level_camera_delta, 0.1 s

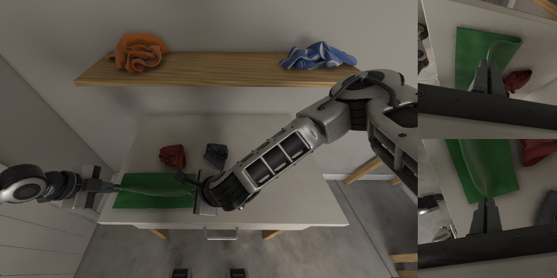R -43 465 184, -39 87 32, 10 -30 95, 2. L -309 473 200, 34 89 32, -7 -31 95, 3. Base. Head 0 49. Camera 1342, 0 75 66, 100 0 0

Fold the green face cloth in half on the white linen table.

R500513493504501500501 L499511494503499500497 B500500500
